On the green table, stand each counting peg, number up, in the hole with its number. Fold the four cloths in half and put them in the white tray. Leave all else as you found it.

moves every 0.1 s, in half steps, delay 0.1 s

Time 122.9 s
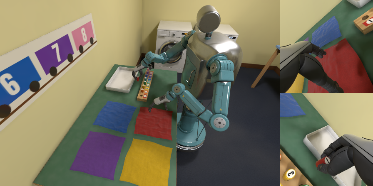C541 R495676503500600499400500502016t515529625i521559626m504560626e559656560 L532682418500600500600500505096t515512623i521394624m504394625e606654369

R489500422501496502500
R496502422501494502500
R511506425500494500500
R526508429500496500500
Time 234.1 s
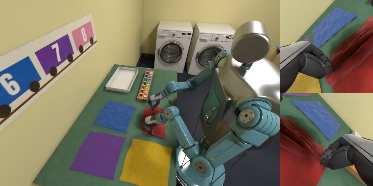C541 R527690432500600500402500521000t515543624i521556626m504560624e605668471 L517691385500600500598500480000t516458623i521444625m504445624e575669320

R500478500 L500476500
R500478500 L498476501
R500478500 L498478501
R500480500 L500480500
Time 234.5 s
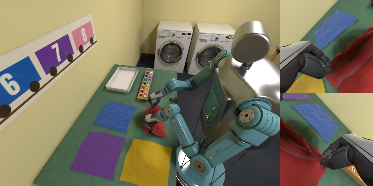C541 R527685432500600500402500521000t515543624i521556626m504560624e602667470 L517686385500600500598500480000t516458623i521444625m504446624e573668322

R500488500 L500486500
hold
R500500500
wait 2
R500502500 L502502499
R502506499 L502504499
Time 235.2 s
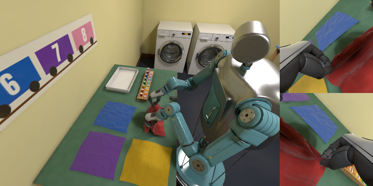C541 R527683432500600500402500521000t515543624i521556626m504560624e602667470 L517684385500600500598500480000t516458623i521444625m504446624e572667322

R503510501 L503510498
R504514500 L504514500
R504516500 L506516499
R504518500 L508518498
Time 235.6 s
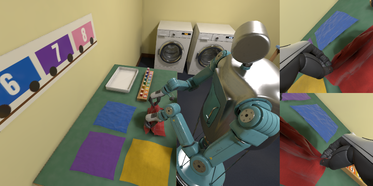C541 R527685432500600500402500521000t515543624i521556626m504560624e603667470 L517686385500600500598500480000t516458623i521444625m504446624e573668322

R504520500 L508518498
R504520500 L506518499
R504520500 L507520500502500499500
R506520499 L509520499
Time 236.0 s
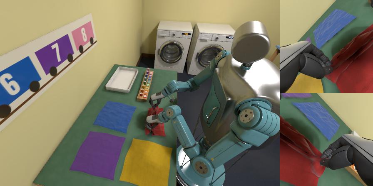C541 R528689432500600500402500521000t515543624i521556626m504560624e605668470 L519689385500600500598500480000t516458623i521444625m504446624e575669320

R506518499 L508516498
R503514498 L505514497
R502510499 L502510499
R502508499 L502506499t500492497
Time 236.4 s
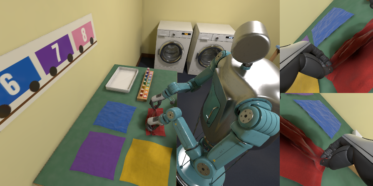C541 R529693432500600500402500521000t515543624i521556626m504560624e607669470 L520693385500600501598500480000t516458623i521444625m504446624e578670319

Lt500498499i500502499m500498500
Lt499509501i500494500m500491501
Lt499516501i500488500m500486501
Lt499517502i500488501
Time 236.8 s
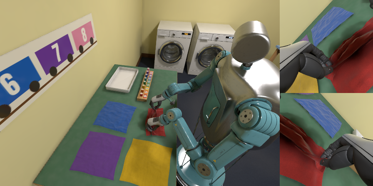C541 R530694432500600500402500521000t515543624i521556626m504560624e608669470 L521694384500600500598500480006t516461623i521441624m504441625e578670319

hold
hold
Lt500501500
hold
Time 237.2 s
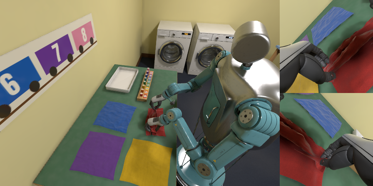C541 R530694432500600500402500521000t515543624i521556626m504560624e608669470 L521694384500600500598500480029t515475625i521432625m504432625e578670319

hold
Lt500502500i500498500m500498500
Lt500508500i500492500m500492500
Lt500513500i500487500m500487500
L500496500501500502500t500517500i500484500m500483500
L500494500t500518500i500483500m500483500
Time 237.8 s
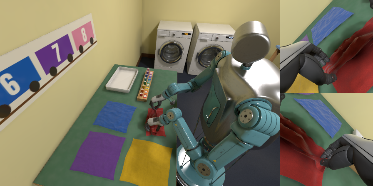C541 R530694432500600500402500521000t515543624i521556626m504560624e608669470 L521694384500600500598500480043t515482625i521424625m504424625e578670319

L500494500499500503500t500518500i500483500m500482500
L500494500500500504500t500516499i500485500m500482500
L500492500t500514498i500490499m500486500
L500492500500500504500i500492499
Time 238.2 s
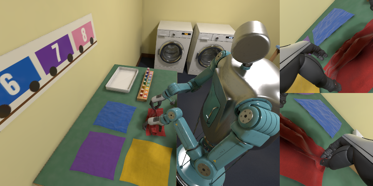C541 R530694432500600500402500521000t515543624i521556626m504560624e608669470 L521692385498600501598502480087t515504625i521402626m504401626e579670318

L500492500
L500494500502500503500
L500494500i500499500
L500494500499500503500
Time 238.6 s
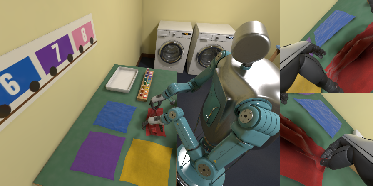C541 R530694432500600500402500521000t515543624i521556626m504560624e608669470 L520691384495600502598505480096t515512623i521395624m504394625e579670318

L500492500500500504500e494496494
L501492502
L500492500500500504500
L500492500
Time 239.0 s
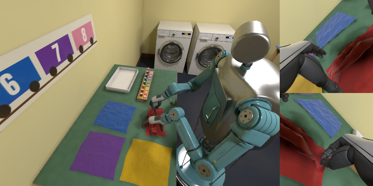C541 R530694432500600500402500521000t515543624i521556626m504560624e608669470 L520689385493600502598508480096t515512623i521394624m504394625e578670317

L500494500501500502500
L500494500501500502500
hold
L500498500
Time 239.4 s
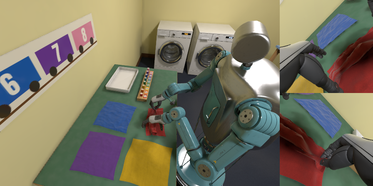C541 R530694432500600500402500521000t515543624i521556626m504560624e608669470 L520688385490600502597510480096t515512623i521394624m504394625e578670317

hold
L500500500501500502500
hold
hold
hold
